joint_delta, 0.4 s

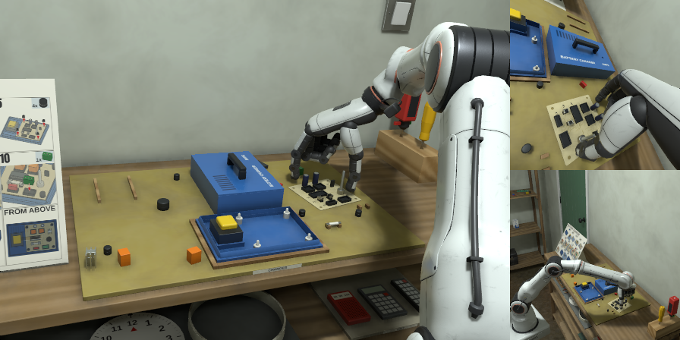R joints 40 35 73 15 83 -116, 638 -307 859, 0 0 -100, 77 64 0, 71, tips 21 3 177, 21 129 178, 9 62 106, -14 57 94, -30 55 85. Torso joints 346. Base. Camera -108 389 1310, 75 -52 -41, -53 -84 9

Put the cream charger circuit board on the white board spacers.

R500499501500499500486t500508500i500492500m500500500r500500500l500500500
